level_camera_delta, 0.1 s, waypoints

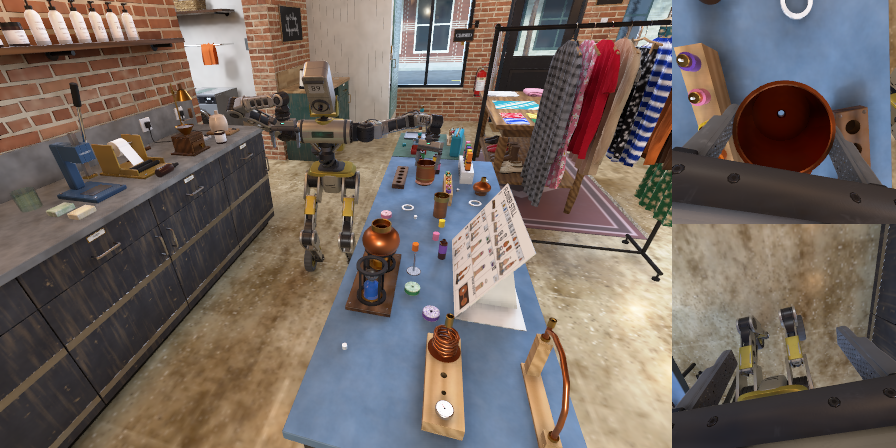R -258 470 1537, 0 100 0, -99 0 17, 110. L 423 599 1528, -15 97 -18, -78 0 62, 91. Base. Camera 751, -2 51 86, 100 4 0

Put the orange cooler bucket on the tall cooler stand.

R500500500 L505484509500490500490 B501500500
